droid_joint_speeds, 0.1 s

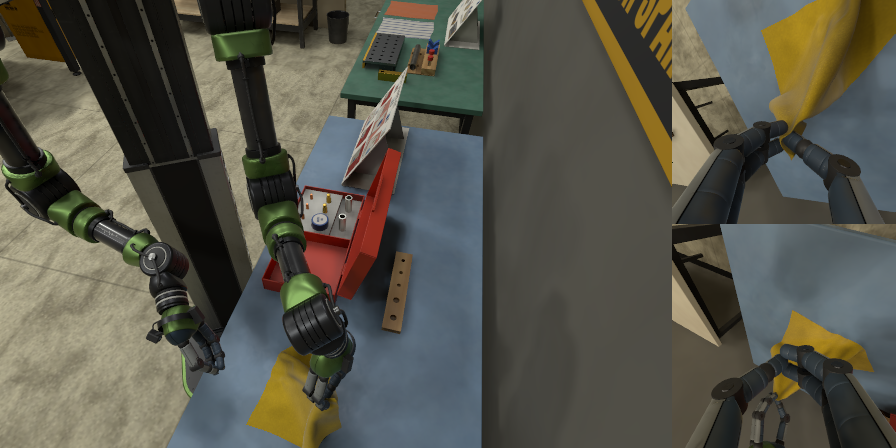R joints -44 -15 103 -69 -42 -79, 469 27 161, 57 32 -76, -82 28 -49, 0, tips 0 -4 145, 12 4 146, -12 4 146. L joints 0 15 86 -20 -104 -62, 592 226 160, 29 -25 -92, -45 82 -36, 0, tips 0 7 145, 12 -4 146, -12 -6 147. Torso joints 835. Base. Camera 854 172 947, -65 20 -74, 29 96 0

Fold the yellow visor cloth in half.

[0.00, 0.00, 0.00, 0.00, 0.00, 0.00, 1.00, 0.000, 0.000, 0.000, 0.000, 0.000, 0.000, 0.000, 0.000, 0.000, 0.00, 0.00, 0.00, 0.00, 0.00, 0.00, 1.00, 0.000, 0.000, 0.000, 0.000, 0.000, 0.000, 0.000, 0.000, 0.000, 0.000, 0.000, 0.000, 0.00]
